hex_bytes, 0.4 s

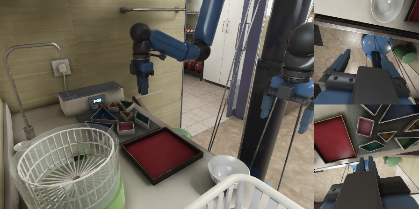R -61 294 749, 0 100 0, -57 0 82, 14. L 355 288 489, 0 100 0, -57 0 82, 94. Base. Camera 473, -1 43 90, 100 1 0

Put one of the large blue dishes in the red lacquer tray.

800800800800800800DAB804800801800800800000A2C7BA822
